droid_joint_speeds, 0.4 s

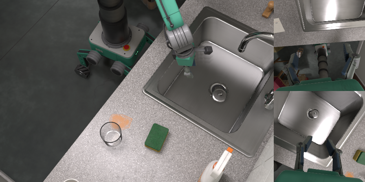R joints 134 -11 -25 94 51 -40 -58, 603 -358 282, 28 7 -96, 20 -98 -1, 44. L joints 119 0 74 80 122 81 -107, 471 -55 372, 0 0 -100, 0 -100 0, 116. Torso joints 343. Camera 736 -965 1403, -23 35 -91, 89 46 -5

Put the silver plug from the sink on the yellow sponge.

[-0.47, 0.12, 0.26, -0.42, 0.20, 0.38, -0.17, 0.62, 0.00, 0.00, 0.00, 0.00, 0.00, 0.00, 0.00, 0.00, 0.002]
